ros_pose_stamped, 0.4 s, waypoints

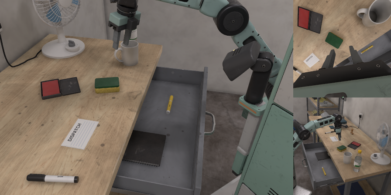R 615 368 334, 17 14 -98, 32 -95 -8, 45. Camera -178 766 753, 67 -43 -60, -54 -84 0
pose: {position: {x: 0.6150, y: 0.3681, z: 0.3336}, orientation: {x: -0.982, y: -0.156, z: -0.094, w: 0.055}}
gripper: {position: 0.0452}

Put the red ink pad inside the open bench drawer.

pose: {position: {x: 0.6308, y: 0.4701, z: 0.2666}, orientation: {x: -0.906, y: -0.344, z: -0.211, w: 0.124}}
